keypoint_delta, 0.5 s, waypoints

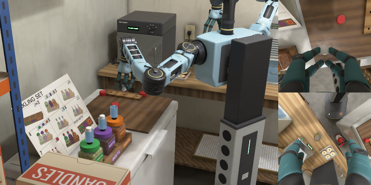R 440 547 2164, 0 100 0, -83 0 -56, 112, tips 19 -66 131, 19 66 131, -19 66 131, -19 -66 131. L -65 712 1733, -4 100 4, 51 -1 86, 15, tips 19 16 131, 19 -16 131, -19 -9 129, -19 9 129. Base. Camera 905, 0 40 92, 100 0 0

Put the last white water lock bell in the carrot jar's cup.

R500500500 L491474425423492465467491486t500495498i500508498m500500500r500500500 B500500500
